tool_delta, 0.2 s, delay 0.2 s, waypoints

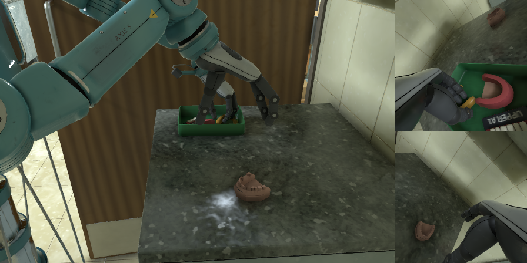R 60 252 502, 0 100 0, 100 0 5, 96, tips 15 -12 123, 21 106 124, 4 106 125. L 63 440 883, 0 100 1, -87 0 49, 22, tips 15 -28 125, 21 -65 125, 4 -65 126. Camera 461, -1 49 87, 100 1 0

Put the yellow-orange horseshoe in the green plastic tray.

R500500500 L500500488500500499500t500500500i500500500m500500500
